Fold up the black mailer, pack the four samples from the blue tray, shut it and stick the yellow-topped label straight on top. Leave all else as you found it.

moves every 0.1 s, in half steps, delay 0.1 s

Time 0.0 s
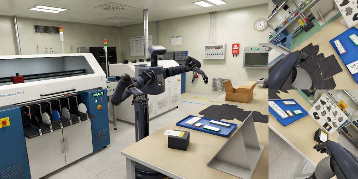C511 R509599599500600500583500444096t515488623i521606624m504606625r487607622l472604602e461604660 L642573671500600500417500556096t515512623i521394624m504394625r487393622l472396602e661542754

hold
R500494500 L500494500
R500482500e500482500 L500482500e500482500
R500464500e500464500 L500464500e500464500
R499452502e501456498 L499452502e500454500
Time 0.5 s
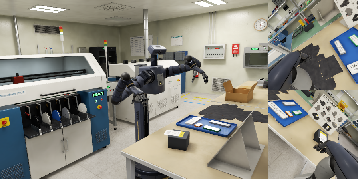C511 R509596599500600500583500444096t515488623i521606624m504606625r487607622l472604602e461603660 L642570671500600500417500556096t515512623i521394624m504394625r487393622l472396602e661541754

R499448502e500454496 L499448502e498454499
R500454500e499456497 L500454500e500456500
R500460500e500460500 L500462500e500460500
R500466500e501464503 L502466501e502464501
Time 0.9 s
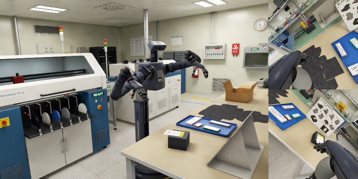C511 R509585599500600500583500444096t515488623i521606624m504606625r487607622l472604602e461593659 L642559671500600500417500556096t515512623i521394624m504394625r487393622l472396602e661531754

R500476500e501470509 L502476501e502470501
hold
hold
hold
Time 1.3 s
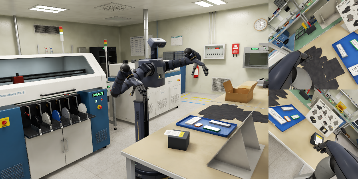C511 R509581599500600500583500444096t515488623i521606624m504606625r487607622l472604602e461586661 L642556671500600500417500556096t515512623i521394624m504394625r487393622l472396602e661524754

hold
hold
B500500501
B500500506
B500500513
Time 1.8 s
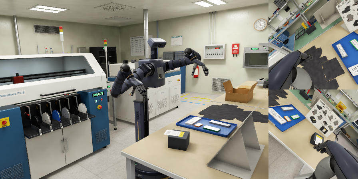C511 R509581599500600500583500444096t515488623i521606624m504606625r487607622l472604602e461587660 L642556671500600500417500556096t515512623i521394624m504394625r487393622l472396602e661525754

R502500501 B500500521
B500500529
R504498502 L503500503 B500500537
B500500543
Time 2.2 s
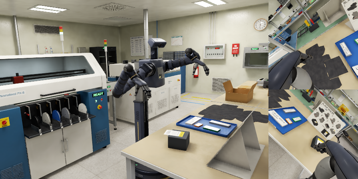C511 R518581597500600500586500449096t515488623i521606624m504606625r487607622l472604602e466587656 L646556677500600500414500551096t515512623i521394624m504394625r487393622l472396602e660525761

B500500549
R502500501 B500500555
B500500561
B500500566
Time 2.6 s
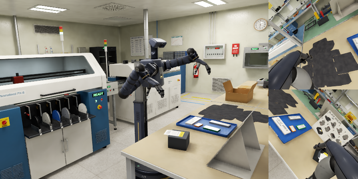C511 R541581595500600500593500462096t515488623i521606624m504606625r487607622l472604602e481587645 L656556694500600500407500537096t515512623i521394624m504394625r487393622l472396602e657525779

B500500570
B500500574
B500500577
L499500502 B500500579
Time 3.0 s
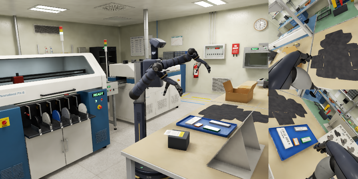C511 R574581599500600500599500483096t515488623i521606624m504606625r487607622l472604602e505587635 L665556720500600500401500517096t515512623i521394624m504394625r487393622l472396602e648525803

B500500581
L499498502 B500500582
R501498503 B500500582
B500500582
